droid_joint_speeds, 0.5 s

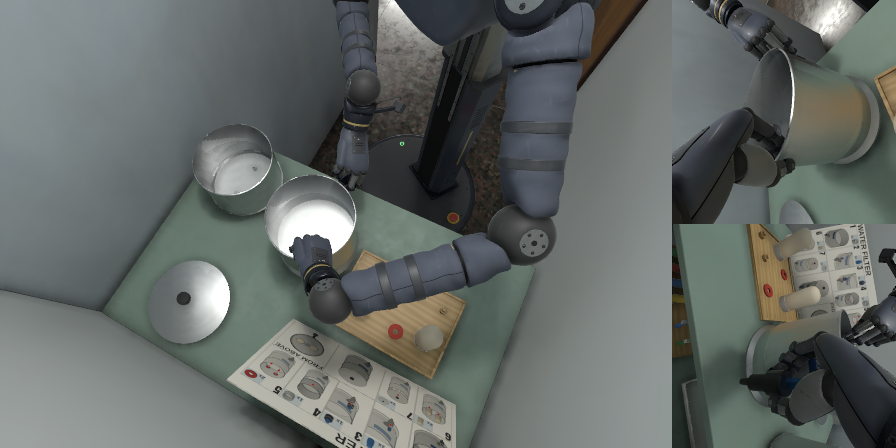R joints 6 8 -66 105 -10 -60 -12, 332 111 120, 42 -12 -90, 27 96 -1, 26, tips 15 26 124, 24 68 125, 6 66 125, -10 43 56, -22 42 51. L joints 31 48 -39 77 101 -76 -128, 510 275 174, 39 -26 -88, 55 83 0, 0, tips 15 -42 124, 23 -54 125, 6 -55 125, -10 -41 56, -22 -42 51. Torso joints 856. Base. Camera 508 519 995, -11 -33 -94, -88 46 -6

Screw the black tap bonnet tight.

[0.02, 0.02, -0.01, 0.01, 0.05, 0.02, -0.04, 0.73, -0.004, -0.041, 0.010, 0.004, 0.022, 0.006, 0.001, 0.017, 0.006, 0.000, 0.000, 0.000, 0.000, 0.000, 0.000, 0.00, 0.00, 0.00, 0.00, 0.00, 0.00, 0.00, 1.00, 0.000, 0.000, 0.000, 0.000, 0.000, 0.000, 0.000, 0.000, 0.000, 0.001, -0.005, -0.003, 0.000, 0.000, 0.000, 0.000, 0.000, 0.000, 0.000]
